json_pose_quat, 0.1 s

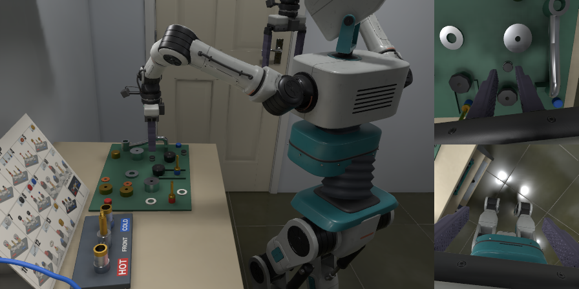R 302 40 362, 0 0 -100, 0 -100 0, 128. L 438 471 70, -1 0 -100, 94 -34 -1, 31. Base. Camera -692 910 685, 76 -48 -45, -51 -86 6
{"right": {"position": [0.302, 0.040, 0.362], "rotation": [0.001, -1.000, 0.000, 0.000], "gripper": 0.128}, "left": {"position": [0.438, 0.471, 0.070], "rotation": [0.004, -0.818, -0.576, 0.004], "gripper": 0.031}, "base": [0.000, 0.000, 0.000]}

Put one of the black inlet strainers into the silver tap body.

{"left": {"position": [0.440, 0.471, 0.063], "rotation": [0.002, -0.819, -0.574, -0.001]}}
